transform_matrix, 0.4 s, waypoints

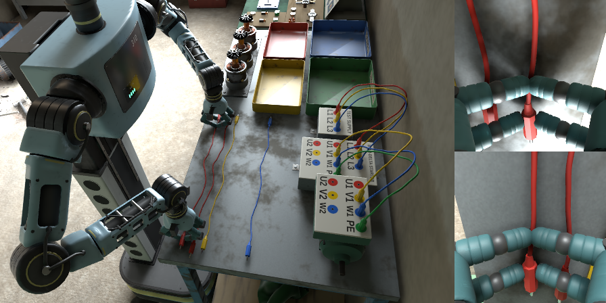R 241 -216 -4, 0 0 -100, 100 2 0, 0, tips 19 -5 108, 19 8 109, -19 11 108, -19 -12 108. L 234 239 -4, 0 0 -100, -100 -1 0, 0, tips 19 6 109, 19 -7 109, -19 -12 108, -19 11 108. Base. Camera 539 -645 894, -20 63 -75, 97 20 -9
right matrix: -0.022 1.000 -0.003 0.241 1.000 0.022 0.001 -0.216 0.001 -0.003 -1.000 -0.004; gripper: 0.000; thumb: 0.019 -0.005 0.108; index: 0.019 0.008 0.109; middle: -0.019 0.011 0.108; ring: -0.019 -0.012 0.108
left matrix: 0.009 -1.000 -0.002 0.234 -1.000 -0.009 0.003 0.239 -0.003 0.002 -1.000 -0.004; gripper: 0.000; thumb: 0.019 0.006 0.109; index: 0.019 -0.007 0.109; middle: -0.019 -0.012 0.108; ring: -0.019 0.011 0.108
base: 0.000 0.000 0.000

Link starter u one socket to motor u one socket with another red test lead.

right matrix: -0.022 1.000 -0.004 0.241 1.000 0.022 0.001 -0.216 0.001 -0.004 -1.000 0.021; thumb: 0.019 0.000 0.104; index: 0.019 -0.002 0.102; middle: -0.019 0.003 0.102; ring: -0.019 -0.003 0.102
left matrix: 0.009 -1.000 0.006 0.234 -1.000 -0.009 0.000 0.239 0.000 -0.006 -1.000 0.021; thumb: 0.019 -0.001 0.104; index: 0.019 0.003 0.102; middle: -0.019 -0.004 0.102; ring: -0.019 0.003 0.102
